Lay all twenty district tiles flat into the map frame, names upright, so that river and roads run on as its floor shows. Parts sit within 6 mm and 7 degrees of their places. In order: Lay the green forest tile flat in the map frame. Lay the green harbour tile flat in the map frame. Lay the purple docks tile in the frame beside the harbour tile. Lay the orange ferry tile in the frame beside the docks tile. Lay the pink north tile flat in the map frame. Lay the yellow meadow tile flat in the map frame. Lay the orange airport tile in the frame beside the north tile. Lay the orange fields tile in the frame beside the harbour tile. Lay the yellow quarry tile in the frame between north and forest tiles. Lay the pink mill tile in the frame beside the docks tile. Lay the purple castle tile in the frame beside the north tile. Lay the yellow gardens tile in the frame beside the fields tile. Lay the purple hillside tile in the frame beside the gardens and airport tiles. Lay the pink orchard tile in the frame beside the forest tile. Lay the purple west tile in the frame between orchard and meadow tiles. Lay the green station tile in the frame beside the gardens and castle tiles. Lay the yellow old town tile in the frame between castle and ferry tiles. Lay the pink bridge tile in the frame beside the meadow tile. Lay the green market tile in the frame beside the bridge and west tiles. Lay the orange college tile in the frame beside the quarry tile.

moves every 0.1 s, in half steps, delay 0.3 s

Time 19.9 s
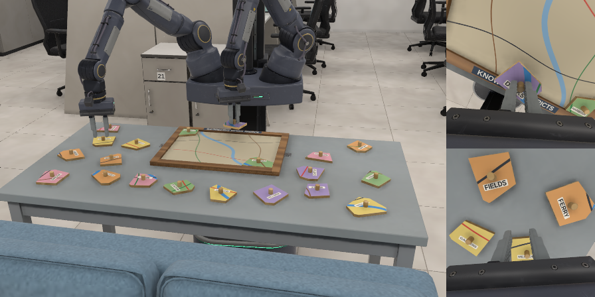C524 R386654624500600500400500495029e412545678 L501652649501600500403501474012e524524677

R442516476498514502500 L443526514500484500500
R465516486498508502500 L470526508498490500500
R488508493 L490516503498494502500
R496502498500502502500
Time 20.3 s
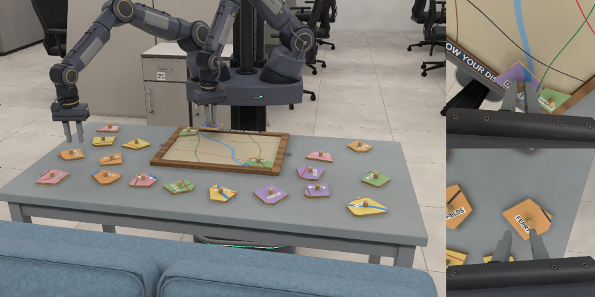C524 R368657617501600500400501508029e408559672 L483656653501600500409501459012e513531683

hold
hold
hold
hold
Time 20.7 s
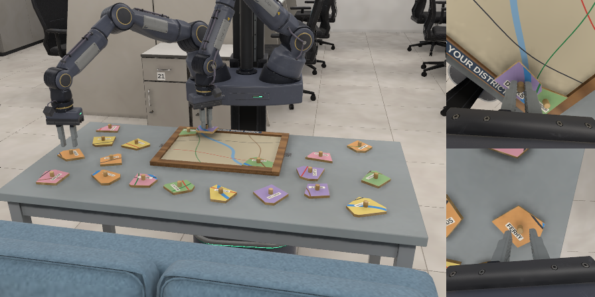C524 R366658616500600500401500510029e407562671 L481658653500600500410500457012e511533683

hold
R504496502 L504498502
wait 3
R502506502 L502504500
R502516502 L502510500
R502524504 L502516500
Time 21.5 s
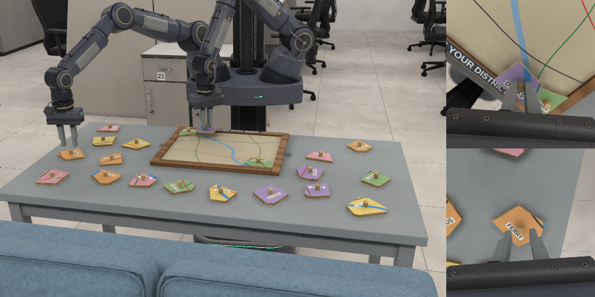C524 R367658616500600500401500510029e407561671 L482658653500600500410500457012e511533683

R502524502 L500518502
R502520502 L500516504
R502512502 L502510504
R502504502 L502504504
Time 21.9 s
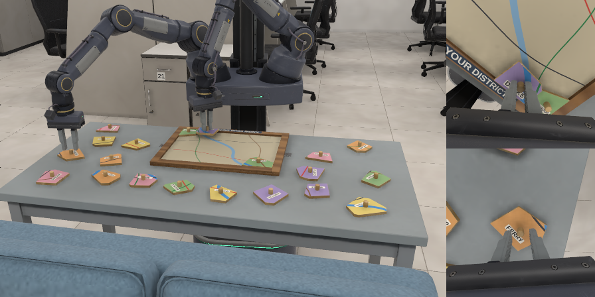C524 R367663616500600500401500510029e407564671 L481662653500600500410500457012e510535682

R502500502
R502498502500500500480 L502500502500500500517
hold
hold
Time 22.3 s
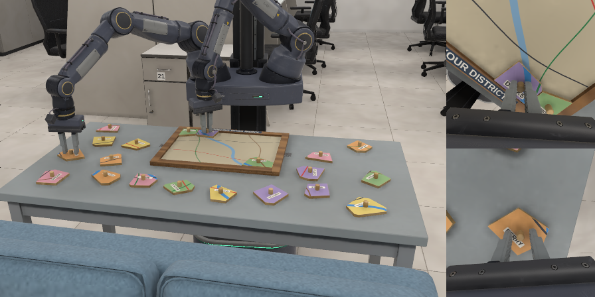C524 R367665616500600500401500510029e407565670 L481663653500600500410500457012e509536681

hold
hold
hold
R502494502 L502496502
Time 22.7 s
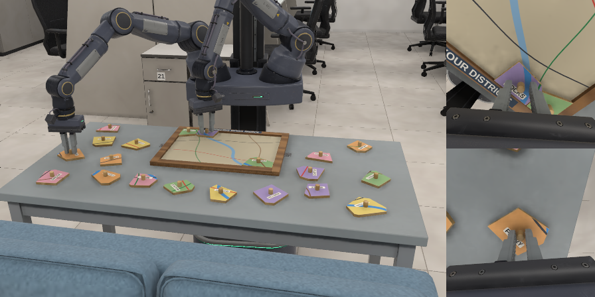C524 R367665616500600500401500510012e407565670 L481663653500600500410500457029e509536681

R504476502500498500497 L504482502500502500500
R510458503500494500497 L508468499
R533444508498492500497 L525462488500504500500
R557446514498488500497 L547466477500506500500
R585456521500484500505 L566476468500508500500
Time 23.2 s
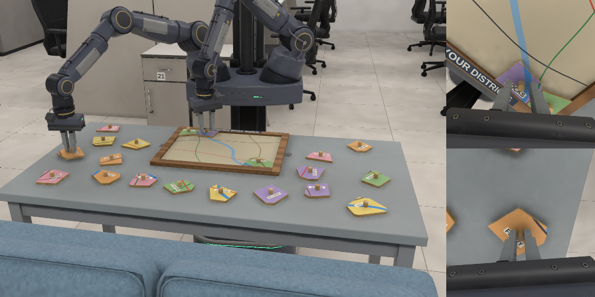C524 R367661616500600500400500508012e407562671 L482660653500600500409500458029e511534682

R604472525502482500500e525430522 L576484461500508500500
R612488529502482500500 L580492459500508500500
R610496529500480500500 L580496461500508500500
R612498529500480498500 L582498461500510500500
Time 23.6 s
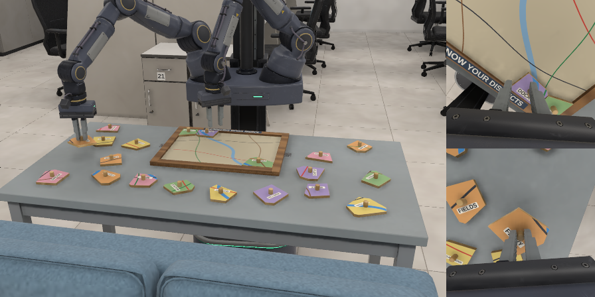C524 R383652619499600500400499498012e412547676 L494655647500600500407500462029e519528677

R612498529500480498500 L580498459500510500500
R614498529500480500500 L582498459500508500500
R614498527500480500500 L582500461500508500500
R612498527500480500500 L582500459498508500500
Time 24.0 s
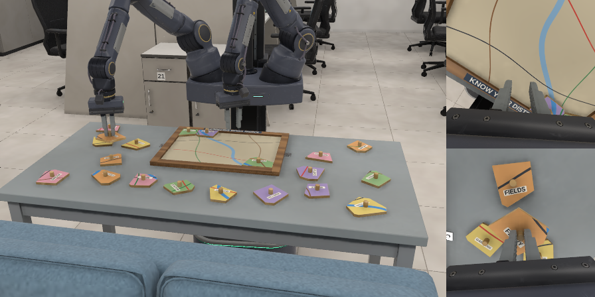C524 R405652625500600500401500484012e419537678 L510654638500600500405500468029e530526668

R612498529500480500500 L582500459500510500500
R612498529502480500500 L582498459500510500500
R612498527502482500500 L580498459500508500500
R610498527500482500500 L580498461498508498500
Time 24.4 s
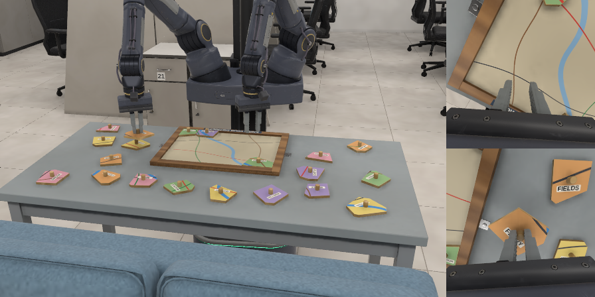C524 R431652631500600499405499468012e427530677 L528654628500600501403500475029e542525660

R612498529500480500500 L582498461500510498500
R612498529500480500500 L582500459500510500500
R614498527500480498500 L580500459500508500500
R612498529500480498500 L580500459498508500500
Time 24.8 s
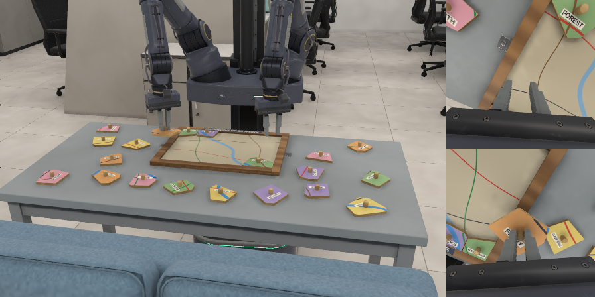C524 R454652636499600500410499456012e438526673 L545654620500600500402500482029e554525654

R610500529500480500500 L578498459498508500500
R610500527500480500500 L580500461500508500500
R610502527500482500500e567504480 L578502461500510500500
R600510526500482500500e567512478 L572508463500508500500
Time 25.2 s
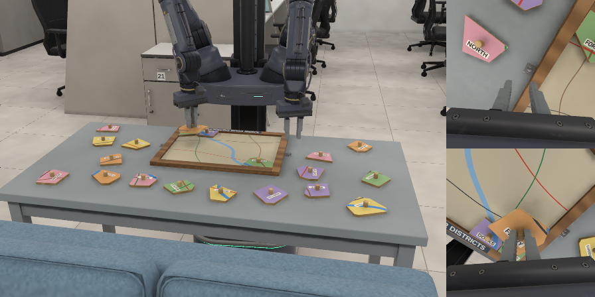C524 R474652641500600500417499445012e452524669 L559654612500600500401500487029e566527650

R584520523500484498500e567516476 L560512468500508498500
R559526514500488498500e557520476 L543516479
R531526508500494500500 L523516488
R512518505500496500500 L510510495498502500500
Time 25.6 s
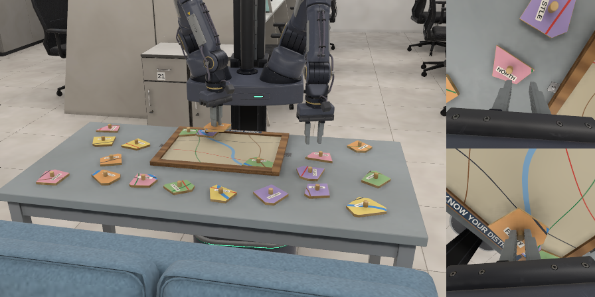C524 R495655646499600500424499435012e467525665 L574656604500600500400500493029e576532646

hold
hold
hold
R498498502
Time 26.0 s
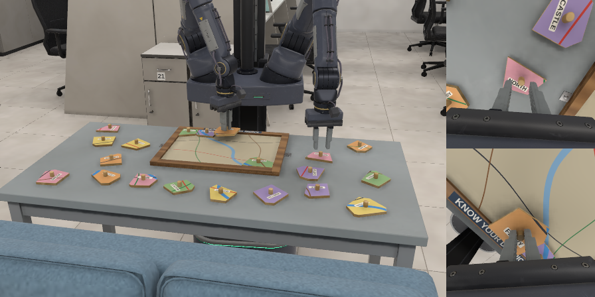C524 R499658646500600500427500432012e472528662 L577658602500600500400500495029e578534645

hold
R496500502 L496498502
hold
R496500502
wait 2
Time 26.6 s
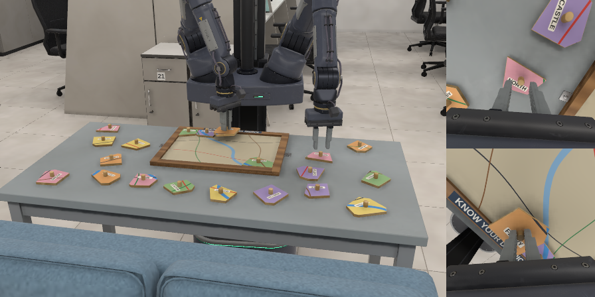C524 R499658646500600500427500432012e472528662 L577658602500600500400500495029e578534645

R500504500 L500508502
R498508500 L500518504
R498514500 L500524502
R498518502 L500524502
R500516504 L500520502
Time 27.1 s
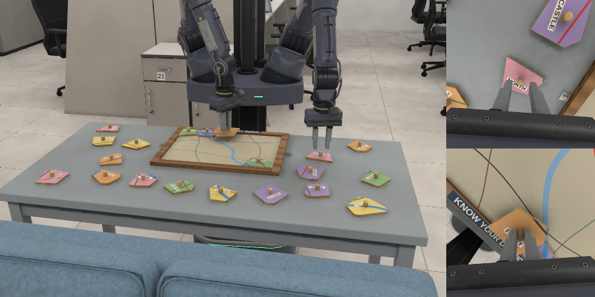C524 R499659646500600500427500432012e472529661 L577660602500600500400500495029e578535644

R498512506 L498514502
hold
R498500504
hold
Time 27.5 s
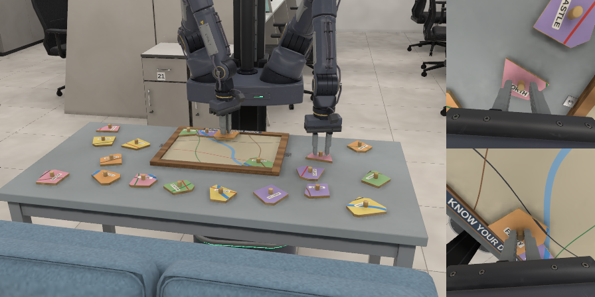C524 R499662647500600500427500432012e475531660 L577664602500600500400500495029e578538641

R498500502500502500517 L500498502500500500480
hold
hold
R500500502
hold
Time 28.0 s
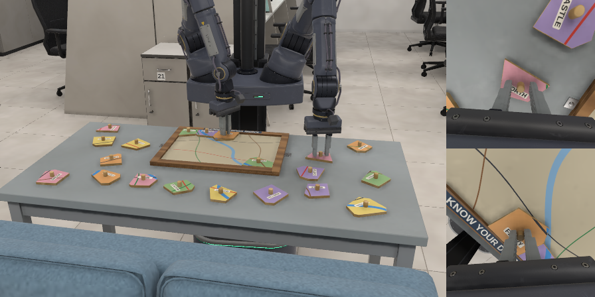C524 R498663647500600500426500433019e475531660 L577665602500600500400500495029e578538641

hold
R498496502 L498496502
R496480502 L498482500500498500497
R488464503500502500500 L496466500500498500497
